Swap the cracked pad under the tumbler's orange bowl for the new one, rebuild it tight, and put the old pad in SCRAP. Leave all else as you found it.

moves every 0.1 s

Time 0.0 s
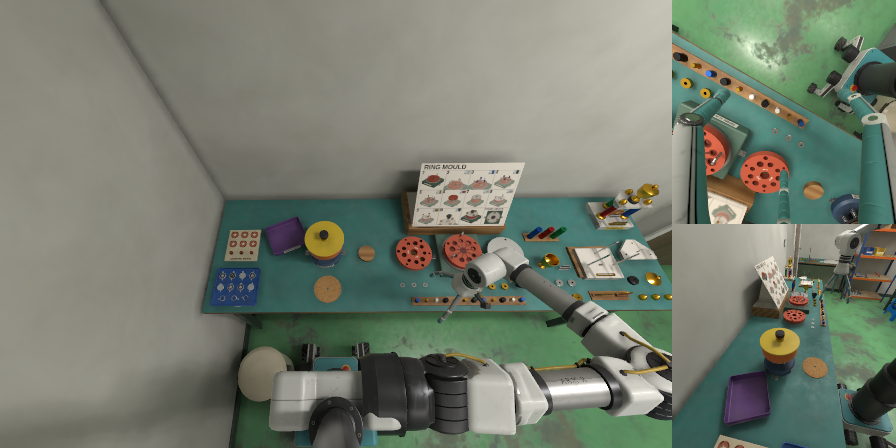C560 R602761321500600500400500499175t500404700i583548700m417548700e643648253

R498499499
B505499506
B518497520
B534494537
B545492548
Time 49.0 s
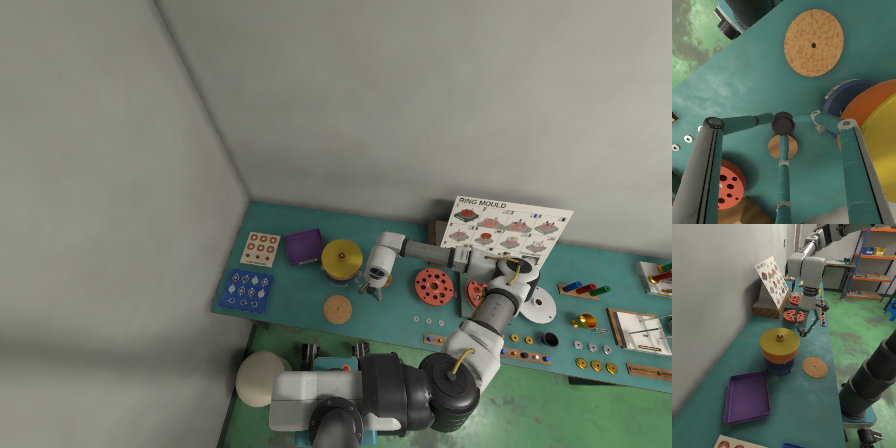C561 R534780333500600500471500596033t500476699i519511699m480511699e615681311

R502552496500515500500
R500543498500514500500
R499530499500510500500t500510498i488493497m515489495
R499520499t500509498i489494497m513490495
hold
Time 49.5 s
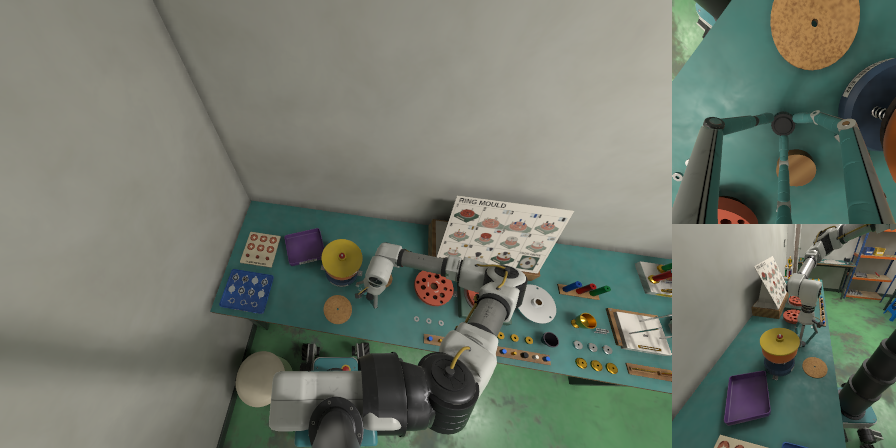C561 R534798332500600499488501599033t500476699i519511699m480511699e612690309

R499504499501501500500m513491495
Ri490494497
R499499499
hold
hold
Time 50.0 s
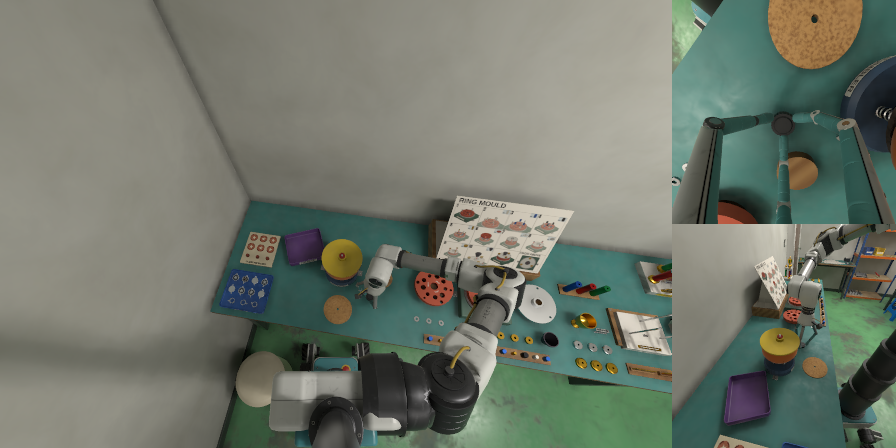C561 R535799332500600500489500599033t500476699i519511699m480511699e612690309

R499499499500502500500t500505499i495497499m507495498
R499499499500503500500t500501500i499500500m500500501
R499499499500503500500t500499500i501501500m499500500
Rt500498500i501501500m499501500
Rt500498500i502501500m499501499
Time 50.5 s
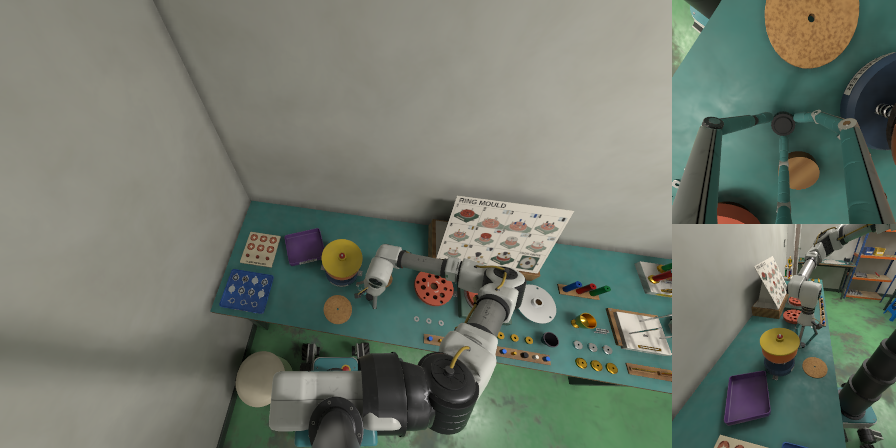C561 R535799332500600500492500600037t500474699i521512700m479512700e612691309

R499497499500501500500t500501500i499500500m501499500
R499489499500505500500t500496500i504502500m496502500
R499478499500509499500t500497500i505503500
R499463500500513499500m496503500
R499451500500516499500t500499500e512479499
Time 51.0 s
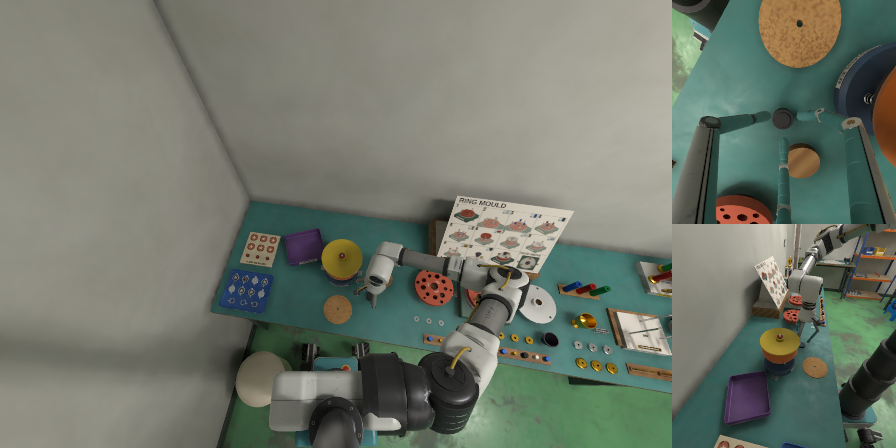C561 R535791332500600500502500600047t500470699i526515700m475515700e614689309

R498441501500518500500m499501500e512475500
R495436503500519500500
R489436509500520500500
R481437516500520500500
R473441524500519500500
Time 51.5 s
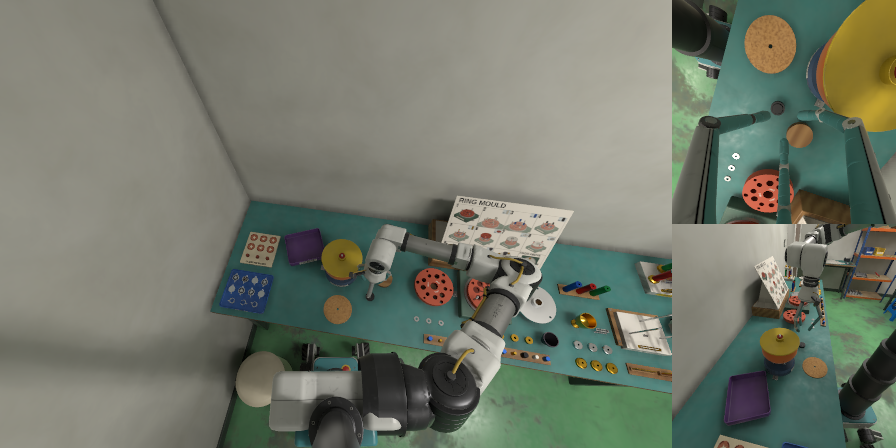C560 R531766336500600500529500596048t500470699i526515700m474515700e615679311

R466446531500519500500
R461450536499519499500
R459452538499519500500
R457453539500519500500
R458459539500519500500
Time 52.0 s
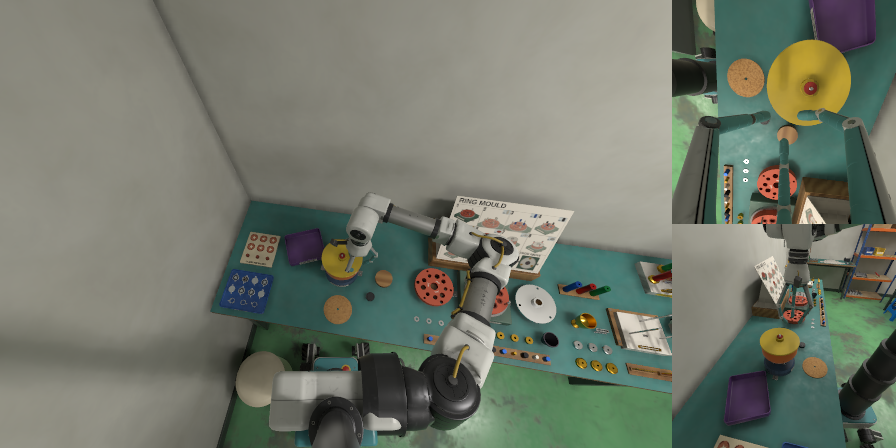C561 R515746351500600499554501584048t500470699i526515700m474515700e602674325

R461480536501519500500
R466506532501519500500
R477530521501519500500
R488543511501520500500
R495543503501520500500
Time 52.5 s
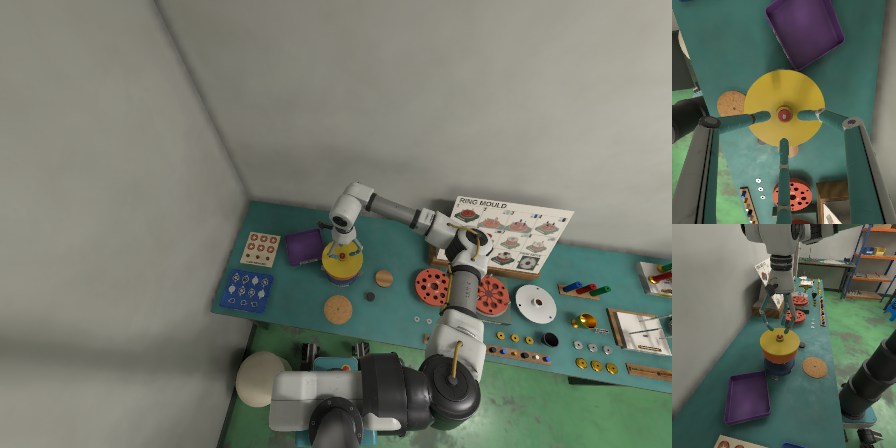C561 R506750361500600499573500568048t500470699i526515700m474515700e589676332

R499538499501518500500
R499528499501513500500
R499519498
R499510499
R499504498
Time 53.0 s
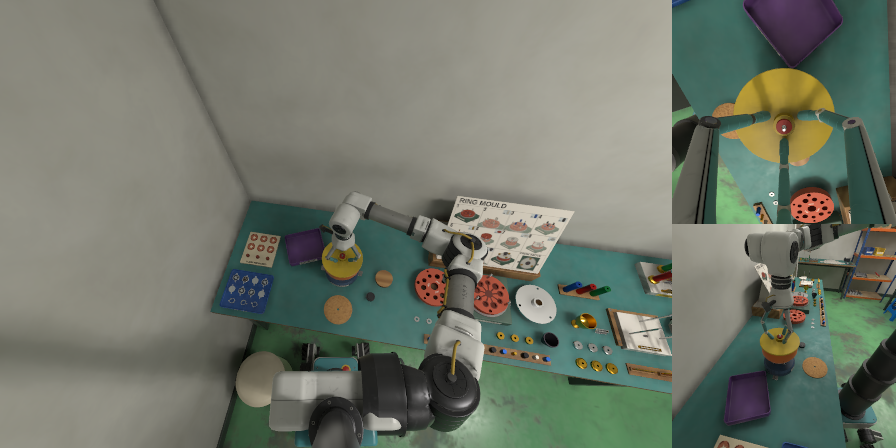C561 R505762362500600500584500555048t500470699i526515700m474515700e588683330

R499501499500500500500
hold
R499499499
hold
R499499499
R499500499
R499501499
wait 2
R499500499t500504500i496497500m504497500
R499498499
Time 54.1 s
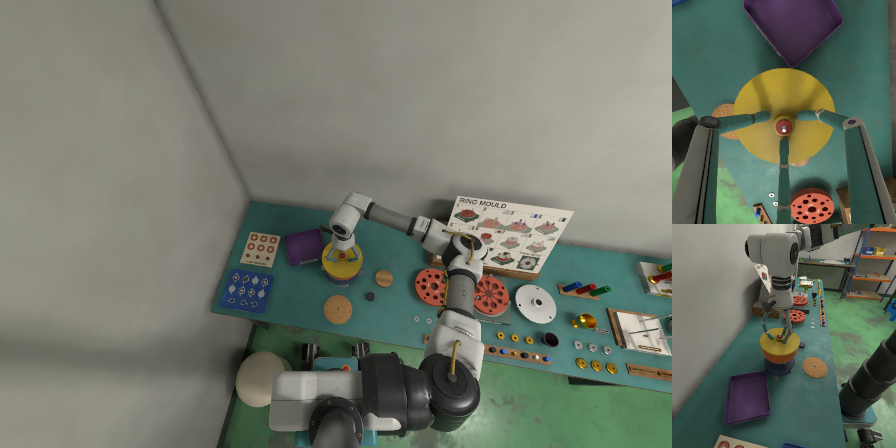C561 R505763362500600500584500555048t500470699i526515700m474515699e588683330

Rt500504500
Rt500504500i496498500m504498500
Rt500504500i495498500m504498500
Rt500504500m504498500
Rt500504500i496498500m504498500
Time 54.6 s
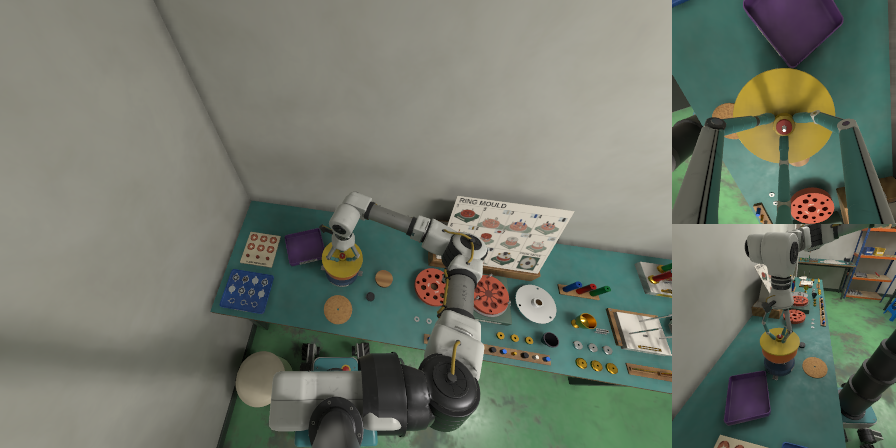C561 R505762362500600500584500555033t500477699i519511700m481511699e588683330

Rt500499500i500499500m504498500
Rt500499500m501500500
Rt500505499i493496498m506496498
R499494499t500509497i488494496m510494496
R499486499t500507498i491495497m508496497
R499474499500502500500t500507498i490494497m510495497
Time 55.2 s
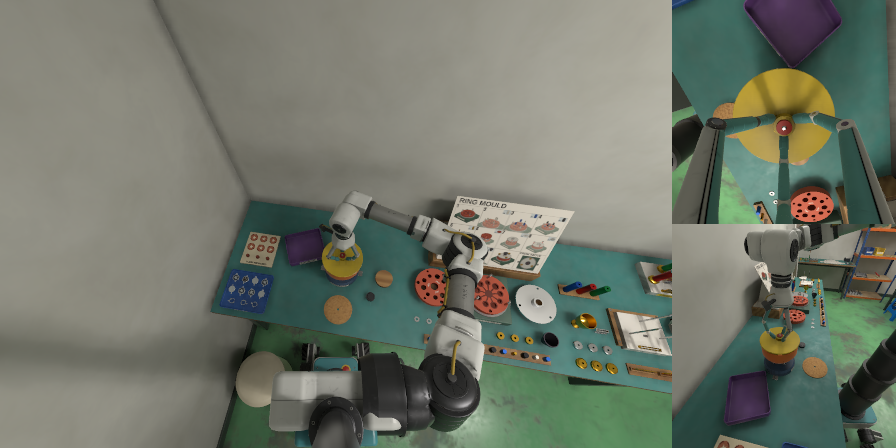C561 R505760362500600500584500555028t500479699i518511699m483510699e588682330

R500463500500506500500t500508498i488493496m512494496
R505455503500510500500t500510497i486492495m513493495
R514450507500513500500t500511497i485491494m515492494
R527459514500514500500t500512497i483490494m517491494
R540479520500514500500t500513497i482490494m517490494
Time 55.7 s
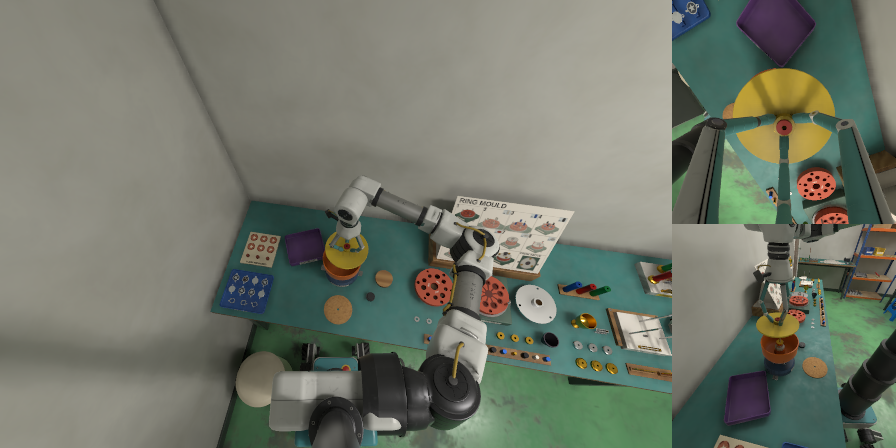C561 R511743365500600500591500541027t500479699i518510699m484510699e592675331

R549502525500514500500
R552519526500513500500
R552529527500513500500i482490493
R551534526500513499500
R551535526500513499500
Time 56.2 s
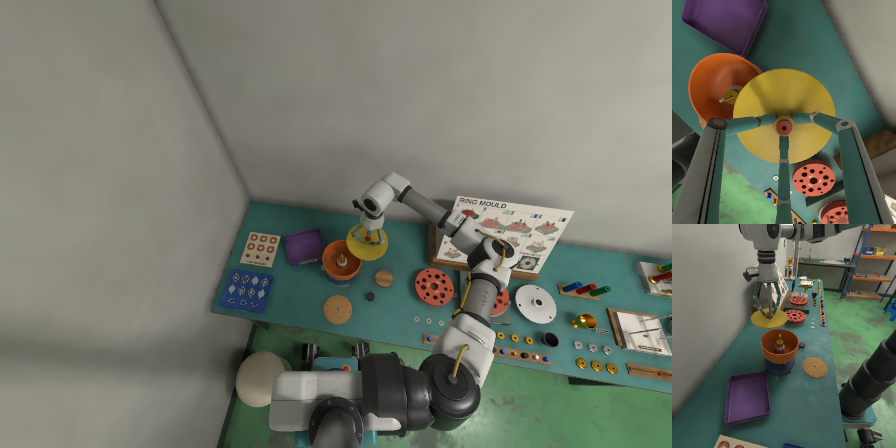C561 R530751375499600499597501525027t500480699i518510699m483510699e602676324

R551535526500514499500
R550535526501514500500
R550535526501514500500
R550536525501513500500
R549537525501513499500
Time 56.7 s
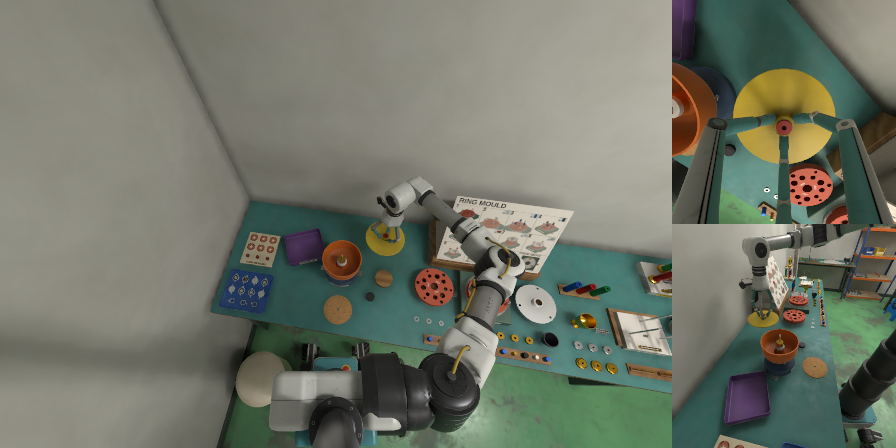C561 R553768387499600499600501504027t500480699i517510699m483510699e607680319

R545541523501513499500
R540545521501513499500m518491493
R533549516501514500500
R526552512501514500500
R517550508501514499500
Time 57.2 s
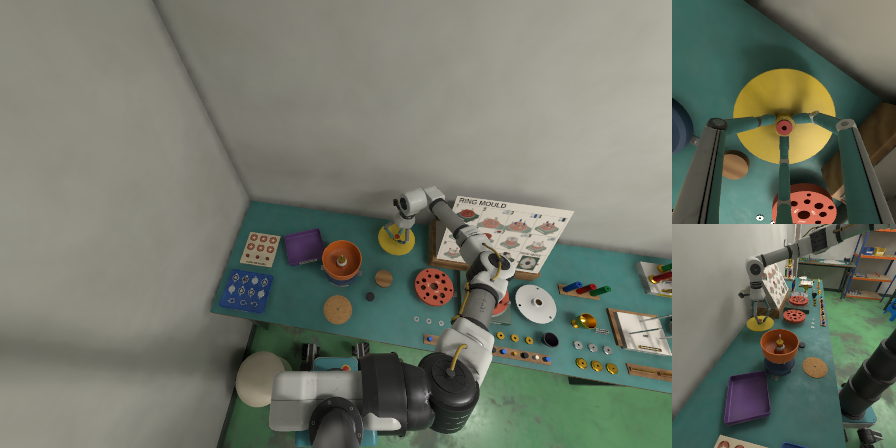C561 R567788395499600499599501484027t500480699i518510699m484510699e604687318

R509543504500513499500
R503532501501511499500
R500522499
R499512498
R499505499
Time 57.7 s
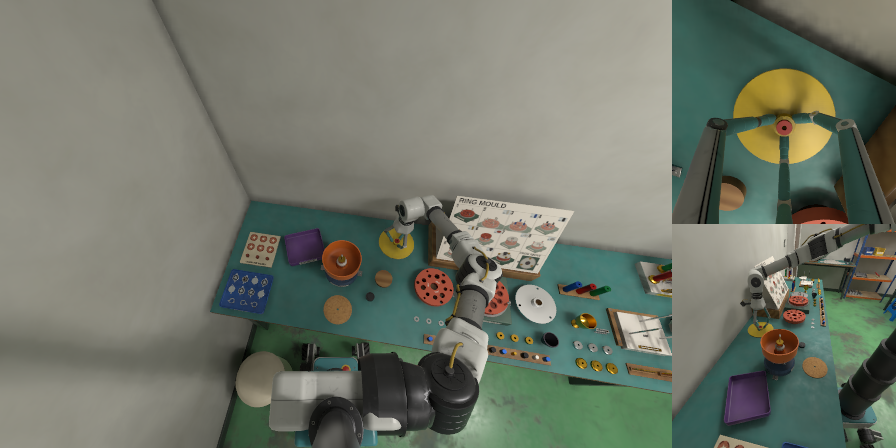C561 R569800396500600500596500473027t500480699i518510699m484510699e599693318

hold
R499499499500500500500
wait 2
R499499499500502500500t500509498i486493496m513493496
R499499499500504500500t500503499i495498499m504498499
Rt500499500i501500500m499500500
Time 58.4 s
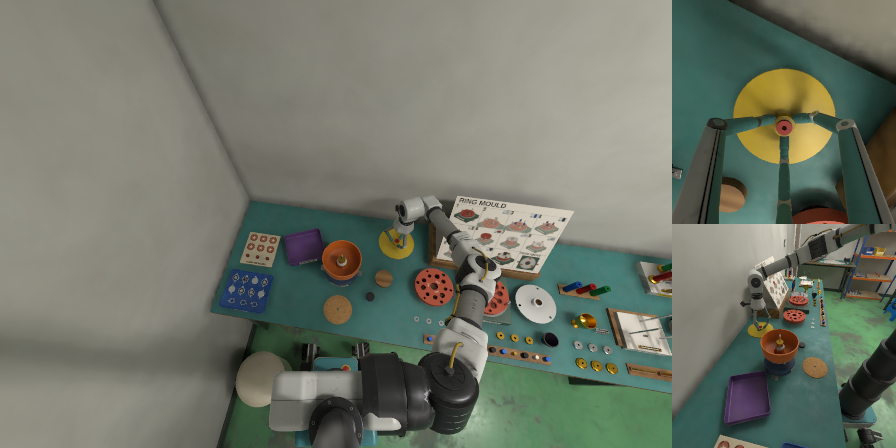C561 R569800396500600500596500472028t500480699i518510699m483510699e599694318

Rt500499500i501501500m499500500
Rt500498500i501501500m498500500
R499497499500501500500t500498500i501501500m498501500
R499489499500504500500t500494500i505503500m494503500
R499478498500507500500t500494500i507504500m494503500
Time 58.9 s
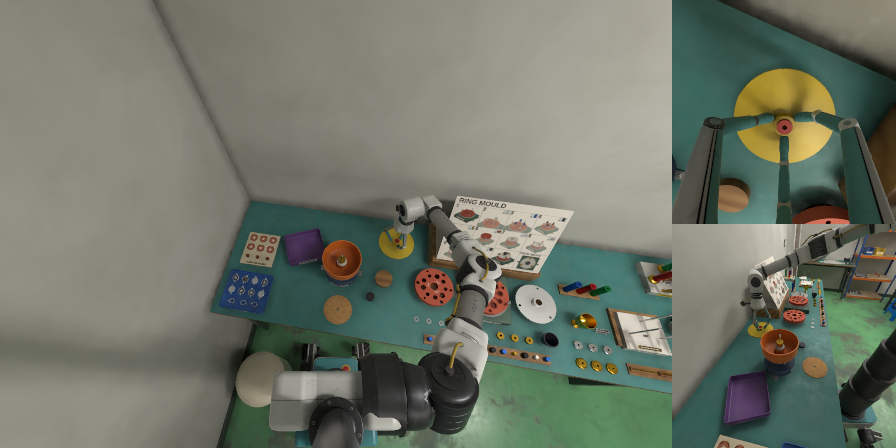C561 R569799396500600500595500468039t500474699i522513700m478513699e599693318

R496461497500511500500i505503500
R490449494500514500500t500500501i500501500m499500500
R478445488500516500500t500501500i498499500
R465447482500517500500
R454452475500517500500
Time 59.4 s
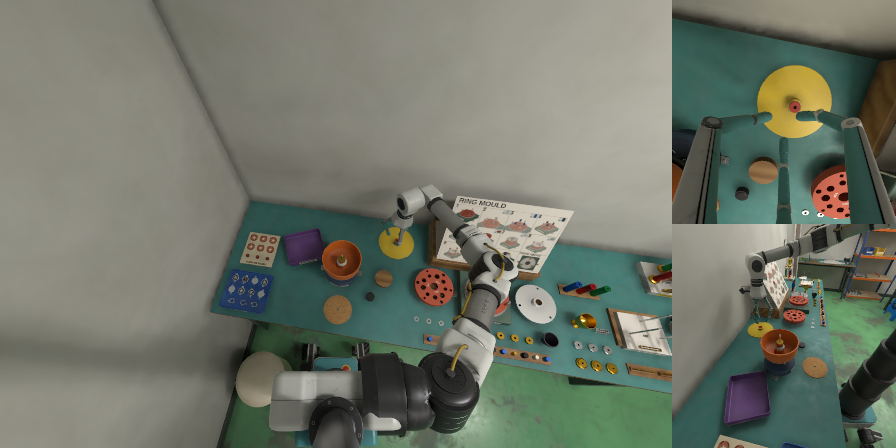C561 R562780392500600501586501449043t500473699i524514700m476514699e605686317

R448455472499517500500
R446459470499517500500
R445460470499517500500
R444460470499517500500
R444460470499517500500
